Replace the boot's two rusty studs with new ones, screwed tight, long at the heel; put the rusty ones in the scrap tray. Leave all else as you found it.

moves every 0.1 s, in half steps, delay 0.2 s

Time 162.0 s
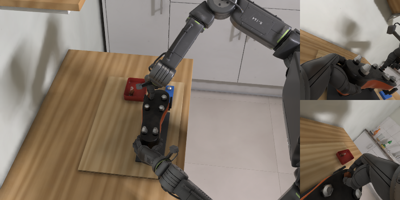C542 R497740517500600500456500590006t513526604i514551604m505537559r492534553l482533548e558652537 L498751472513526596599500487059t513495605i517423606m504424606r490425602l477427592e573749380

R502498500498362502500i501483493m500500497r500500498l500500498e599592620
R502498502498364502500r500500498l500500498e590584592
R502498502498372502500
R502498502498380502500t503516494m500500498r500500498l500500498
R500498502498388502500
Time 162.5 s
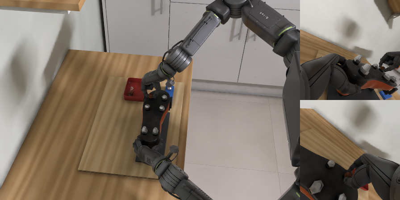C542 R498740517502600500400502509005t512526604i513552605m506537555r492534550l482533545e577668560 L498751472513526596599500487059t513495605i517423606m504424606r490425602l477427592e573749379

R500498502498392504500
R500498502498392502500i503483494m500501499r500501499l500501499
R500498502496382502500
R500498500496370500500
R500498498494362500500t499514495i503482493r499501499l500501499
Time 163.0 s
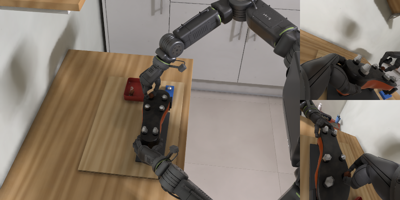C542 R498740518501600502433502426005t515527603i513552605m506538553r492535548l482534543e578675561 L498751472513526596599500487059t513495605i517423606m504424606r490425602l477427592e573749380

R502498496494366500500
R502498494496388500500e421522431
R504498494496414498500e427478429 Le498502500
R504496496498444498500t499507498i501492497e446456442
Rt501501500i500501500
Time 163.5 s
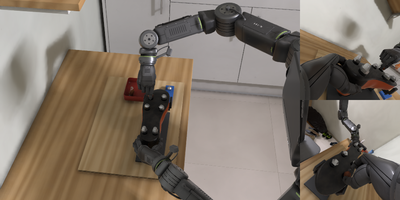C542 R497740518500600500510500401006t515527603i513552605m506538553r491535547l482535543e563681550 L498751473513526596599500487059t514495605i517423606m504424606r490426602l477427592e573749380

Rt501500500i500502500
R502498500t501499499i500502500
Rt500499499i500502500
Rt500497500i500503500
hold
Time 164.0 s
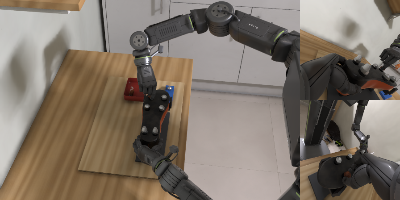C542 R497740517501600499528499404009t515525603i513555605m506538553r491535547l482535543e559677545 L498751472513526596599500487059t513495605i517423606m504424606r490425602l477427592e573749379

Rt499497501m500499503r500499502l500499502
Rt498498501m500500505r500499505
Rt498498501i500501501m500500505l501498505
Ri500501500m500500505l500499502
Rt499499500i500501500m500500502r500500502
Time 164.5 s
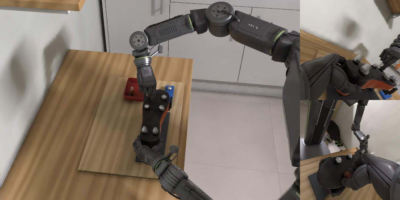C542 R497740517501600500528499404014t514521604i513558605m506537557r491534550l481534544e559677545 L498751472513526596599500487059t513495605i517423606m504424606r490425602l477427592e573749379

Rm500500502r500500502l501499502
Rm500500502
R504498498502514502500r500500502
R504498498502536502500l500500501
R504498500502570502500m500500501l500500501
R504498500502602502500
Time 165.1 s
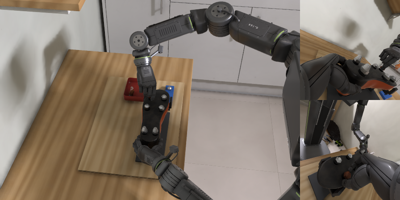C542 R497740517500600500524500403015t513520604i513559605m506537561r491534554l482532548e560676547 L498751472513526596599500487059t513495605i517423606m504424606r490425602l477427592e573749380

R504498500500626502500l500500501
R502498498500636502500r500499501 Lt500469495
R502496496498626502500
R502494494498606502500
R502496494498588502500
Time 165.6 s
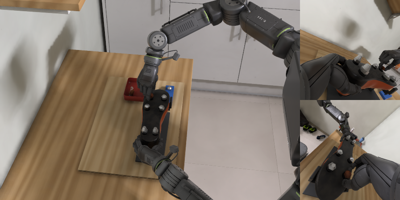C542 R497740518501600503446503416015t513520604i513559605m506537562r491534555l482532550e575669559 L498751472513526596599500487059t513495605i517423606m504424606r490425602l477427592e573749379

R502496496498580502500e491426472
R504498496498578500500e493454480
R504498496498578500500e498500498
R502498498500580502500e500534510
R498496500502592504500e492560512
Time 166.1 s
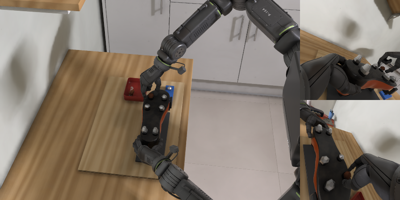C542 R498740517502600501406502466015t513520604i513559605m506537562r491533556l482532550e575657556 L498751472513526596599500487059t513495605i517423606m504424606r490425602l477427592e573749380

R498496502502612504500e474564499
R498496502500628502500
R500496500500638502500e426512443
R500498496502640500500e411474412
R502498496502640500500e407448386
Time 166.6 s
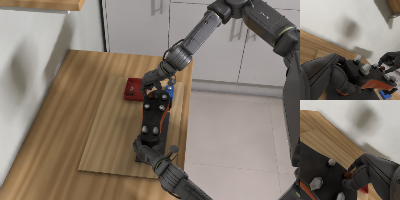C542 R498740517501600499409502542015t513520604i513559605m506537562r491533556l482532550e569667554 L498751472513526596599500487059t513495605i517423606m504424606r490425602l477427592e573749380

R502496498504628500500t500501500i500499500e419442381
R502494498504606500500t500506499i500494499r500500499l500501500e438450391
R502494498502572500500t500502500i500499500e459464416
R502496500500538500500t500504500i500496500
R502496500500502500500i500497501e495480478
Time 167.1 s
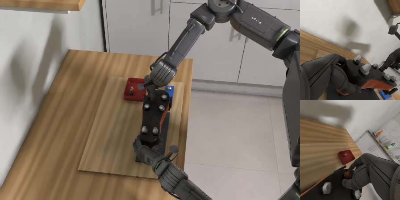C542 R498740517500600499480501598011t513523604i513556605m506537562r491533555l482533550e554657533 L498751472513526596599500487059t513495605i517423606m504424606r490425602l477427592e573749380

R502498502500468498500t500503500
R502498500500434500500i500498500
R502500500500400500500t500509498i501491497m500500499r500501499l501500499e543494564
R504500498500376500500t501516495i503484494m500500497r500500497l501500498e564528603
R504500498500364500500t501519493i503482493e583564627
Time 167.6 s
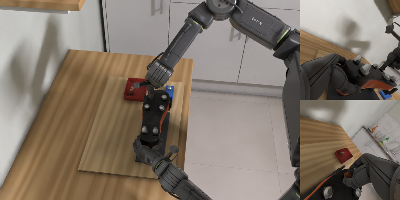C542 R497739517501600499466501594008t513525604i513554606m506537562r491533555l482533550e557653535 L498751472513526596599500487059t513495605i517423606m504424606r490425602l477427592e573749380

R504498498498360502500t501519493i503482493m500500497r500500498l500500498e595592630 Lt502469495m500510499
R502498502498360502500m500500497r500500498l500500498e598590610
R502498504500366502500r500500498
R502498502500374502500m500500497r500500498l501501498
R502498500498382502500
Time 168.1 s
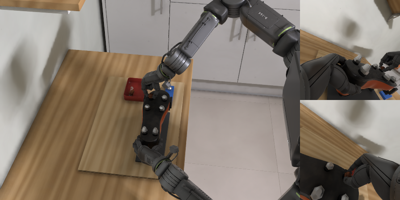C542 R498740517503600500401502512005t513527604i513553605m506537557r492533551l482533546e575667558 L498751472513526596599500487059t513495605i517423606m503424606r490425602l477427592e573749379

R500496502498390504500m500500498r500500498l500500498e515532515
R498496502498394504500m500500498r500501498l500500498
R500498502498392502500
R500498500496380502500
R500498498496370500500m500501499r500501499l500501499
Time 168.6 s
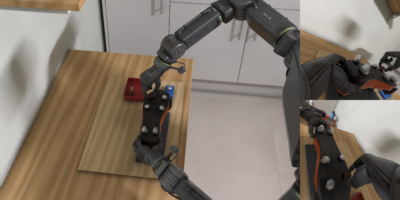C542 R498739517501600502420502441005t513527604i513553605m506537554r492534549l482534544e578674562 L498751472513526596599500487059t513495605i517423606m503424606r490425602l477427592e573749379

R502498498496362500500
R502496496496370500500e413528430
R502498496496392500500e423506431
R502498496496420500500t500513496i502487496r500501499e431470431 Le498502500
R502496496498454500500t500504499i500496499r500501500
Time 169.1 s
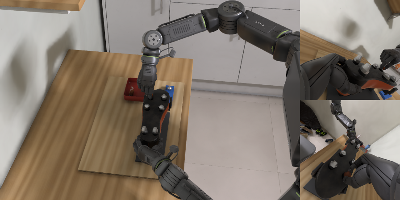C542 R498739518500600502501502400006t514527604i513553605m506538553r492535548l482535543e565681551 L498751472513526596599500487059t514495605i517423606m503424606r490425602l477427592e573749380

R502496498500484500500t501500500i500501500r500499500 Lt500468495
R502496498502518500500t500499500i500502500r500499500e502484504
R502498500502548500500t500499500i500502500
R502498500500582500500t500498500i500503500
R504498500500606500500t500497499i500504500
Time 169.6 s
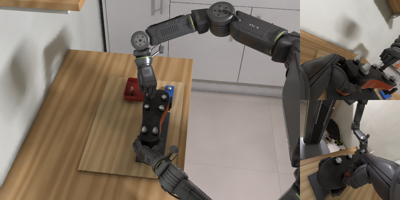C542 R497739517499600501521501402009t514525604i513554605m506538553r492535547l482535543e562676548 L498751472513526596599500487059t513495605i517423606m503424606r490425602l477427592e573749379

R504496498500622500500t500497500i500503500r500500501
R504496498498624502500t499497500m500499504r500498502l500499501e566470547
R502496496498616502500m499500505r500499505l500498505
R502496496498604502500m499500505l500499503e526446507
R502496496498596502500m500500505r500500503l500499502e508440492
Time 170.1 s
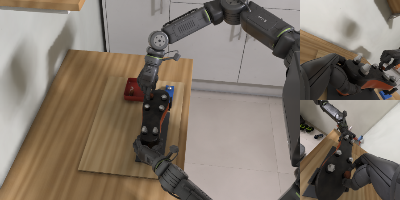C542 R498740518501600502444502417014t513521604i513558605m506538555r492534549l482534543e576670559 L498751472513526596599500487059t513495605i517423606m503424606r490425602l477427592e573749379

R502498496498590502500t500499500m500500502r500500502l500500501e500458490
R502498496498588502500m500500502r500500502e502494500
R502498496500594500500m500500501l501500501e496536506
R500496498500610502500r500500502l501500501e484552501
R498494502502612504500t500501500i500499500m500499502l501500503
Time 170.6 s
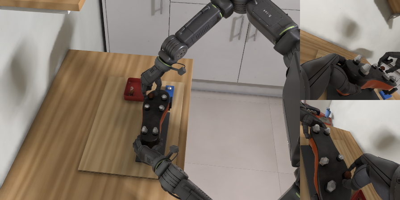C542 R498740517502600500404502473015t513520604i513559605m505538560r492533554l482533547e577664559 L498751472513526596599500487059t513495605i517423606m503424606r490425602l477427592e573749379

R496494502502598504500t500507499i501493499m500499501l500500502
R498496500502570502500t500504500i500496500m500499501l500500502
R500498498500540502500t500504500i500496500
R502498498500506500500t500502501i500497501
R502500500500470500500t500501500i500499500
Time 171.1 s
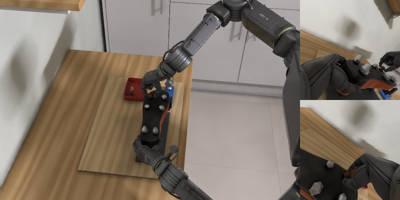C542 R497739517501600500408501540009t513524604i513554605m505536562r492533555l482533550e571669556 L498751472513526596599500487059t513495605i517423606m503424606r490425602l477427592e573749379

R504500500502444500500t500505499i501494498l500500499
R504500500502432500500t501512496i502487495m500500498r500500498l500500498e531498521
R502498500500440500500t501518494i503482493m500500497
R502498500500462500500t501517494r500500497l501500498
Rt501517494i503482494m500500497l501500498
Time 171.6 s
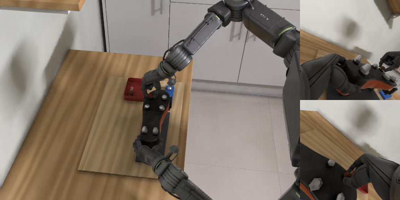C542 R498739517501600501401501513006t514526604i513552605m506536561r492533554l482533549e576669560 L498751472513526596599500487059t513495605i517423606m503424606r490425602l477427592e573749379

R502498498t501518494m500500497r500500498
Ri501483493r500500498l500500498
Ri500483493m500500497r500500498l500500498
R502498498498486500500
R504500498498458500500t504518494i503484494m500500497r500500498l500500498
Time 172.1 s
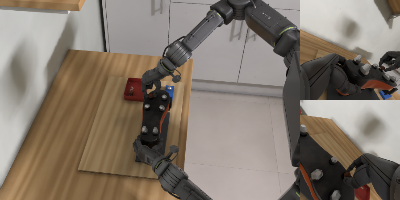C542 R498739517501600501400501502005t512526604i514551605m506536557r492533551l483533546e577669560 L498751472513526596599500487059t513495605i517423606m503424606r490425602l477427592e573749379

R504500500498428500500e520512513
R502498500498408502500
R500498500498398502500t503517494m500501499r499501499l500501499
R500498500498398502500e490550500
R500498498498404502500t503515495i501484494
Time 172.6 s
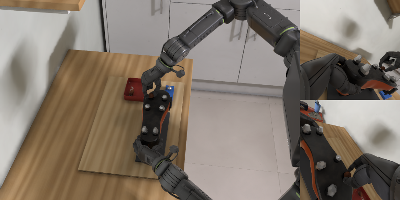C542 R498739517501600500408501461005t513527604i515552605m506536553r492533549l482533544e580671562 L498751472513526596599500487059t513495605i517423606m503424606r490425602l477427592e573749379

R502498498498428502500i500485494r500501499l500501499
R502496496m500501500
R502492498r500501499
R502490498
R502488498t502517494i503484494r500501500
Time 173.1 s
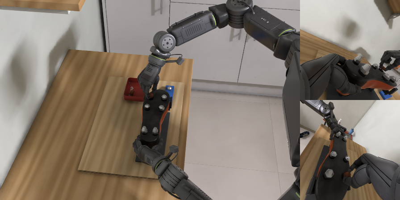C542 R497739517501600500441500419006t514526604i513552605m506538553r492535547l482535543e577679561 L498751472513526596599500487059t513495605i517423606m503424606r490425602l477427592e573749379

R502488498i503483493
R502490498t501518493r500501500
hold
hold
hold
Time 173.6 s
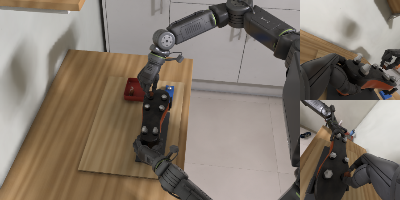C542 R497737517501600500442500419006t514527604i513552605m506538553r492536547l482535543e578678561 L498751472513526596599500487059t513495605i517423606m503424606r490425602l477427592e573749379

R502480500
R502460502500500502500
R497444516504498508500
R493442534507498514500
R488458556513496523500
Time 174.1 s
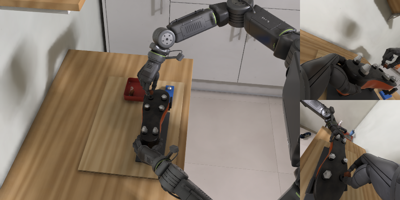C542 R497733518500600500442500419006t514527604i513552605m506538553r492536547l482535542e579676562 L498751472513526596599500487059t513495605i517423606m503424606r490425602l477427592e573749379

R483476573517496531500e529494515
R481494585521496537500 Le502502506
R478504593522496539500
R478516593522496539500
R478532591521496535500
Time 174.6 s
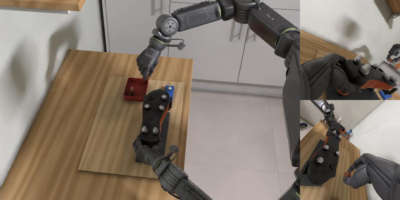C542 R493727532480597510444497417006t514527604i513552605m506538553r492536547l482535542e585676565 L498751472513526596599500487059t513495605i517423606m503424606r490425602l477427592e573749380

R478554589515496525500
R476574587
R479592579
R479602569e463550476
R484602559t500517494e461554472
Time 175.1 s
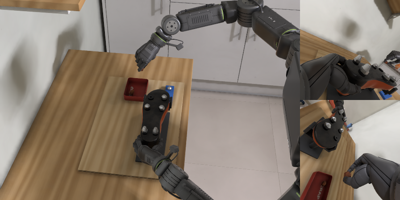C542 R487737553461590519447496415006t514527604i513552605m506538553r492536547l482535542e586684566 L498751472513526596599500487059t513495605i517423606m503424606r490425602l477427592e573749380

R486592551e459554468
R490572540e463548470
R493550526
R498528512
hold
